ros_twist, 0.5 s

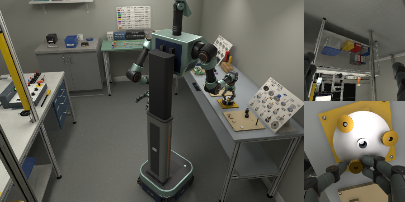R 515 -253 927, 0 0 -100, 62 -78 1, 25, tips 0 -21 145, 12 21 146, -12 20 146. L -27 299 882, -76 10 -65, -14 -99 0, 126, tips 0 75 145, 12 -74 147, -12 -74 147. Base. Camera -1138 -912 1964, 60 59 -54, 69 -72 -1

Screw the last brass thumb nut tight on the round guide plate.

right_twist: {linear: {x: -0.001, y: -0.004, z: 0.000}, angular: {x: -0.02, y: 0.01, z: 2.11}}
right_gripper: {position: 0.025}
right_thumb: {thumb_x: 0.000, thumb_y: 0.000, thumb_z: 0.000}
right_index: {index_x: 0.000, index_y: 0.000, index_z: 0.000}
right_middle: {middle_x: 0.000, middle_y: 0.000, middle_z: 0.000}
left_twist: {linear: {x: 0.000, y: 0.000, z: 0.000}, angular: {x: 0.00, y: 0.00, z: 0.00}}
left_gripper: {position: 0.126}
left_thumb: {thumb_x: 0.000, thumb_y: 0.000, thumb_z: 0.000}
left_index: {index_x: 0.000, index_y: 0.000, index_z: 0.000}
left_middle: {middle_x: 0.000, middle_y: 0.000, middle_z: 0.000}
cmd_vel: {linear: {x: 0.000, y: 0.000}, angular: {z: 0.000}}
